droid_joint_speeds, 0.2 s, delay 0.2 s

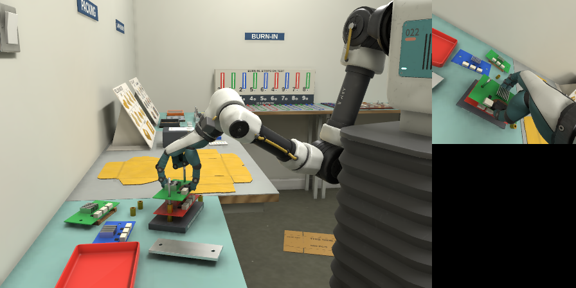R joints 10 5 112 -20 -87 34, 461 -322 893, 5 -4 -100, 78 -63 6, 55, tips 15 12 124, 23 82 125, 6 82 125, -10 41 57, -22 42 52. Torso joints 364. Base. Camera 757 500 1190, -42 -88 -22, -90 43 0

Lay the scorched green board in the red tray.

[0.14, 0.02, 0.13, 0.02, -0.25, -0.09, 0.58, 0.000, 0.000, 0.000, 0.000, 0.000, 0.000, 0.000, 0.000, 0.000, 0.000, 0.000, 0.000, 0.000, 0.000, 0.000, 0.000, 0.000, 0.000, 0.00]
